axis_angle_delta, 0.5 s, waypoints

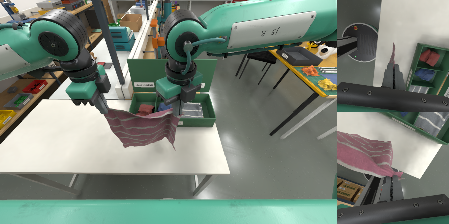R 395 -28 339, 0 0 -100, 56 -83 0, 2. L 405 201 337, 1 0 -100, 100 -1 1, 2. Base. Head 0 49. Camera 134 1 634, 66 0 -75, 0 -100 0

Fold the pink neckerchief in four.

right position: -0.2 -0.1 0.1; rotation: 0.00 0.01 -1.00 18.7; gripper: 0.6
left gripper: 0.0
base: 0.0 0.0 0.0
